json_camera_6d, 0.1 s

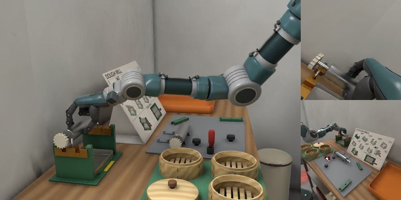R -218 84 927, -37 87 31, -90 -42 12, 33, tips 16 23 124, 24 71 125, 7 71 125, -10 42 56, -22 41 51. Base. Camera 429, -3 -97 -24
{"arm": {"position": [-0.218, 0.084, 0.927], "rotation": [-0.233, 0.240, -0.942, -0.900, -0.421, 0.116], "gripper": 0.033, "thumb": [0.016, 0.023, 0.124], "index": [0.024, 0.071, 0.125], "middle": [0.007, 0.071, 0.125], "ring": [-0.010, 0.042, 0.056], "little": [-0.022, 0.041, 0.051]}, "base": [0.000, 0.000, 0.000]}

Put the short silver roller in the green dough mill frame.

{"arm": {"position": [-0.218, 0.097, 0.930], "rotation": [-0.242, 0.252, -0.937, -0.900, -0.418, 0.120], "gripper": 0.018, "thumb": [0.020, 0.063, 0.108], "index": [0.021, 0.051, 0.119], "middle": [0.005, 0.052, 0.118], "ring": [-0.011, 0.042, 0.056], "little": [-0.021, 0.041, 0.052]}, "base": [0.000, 0.000, 0.000]}
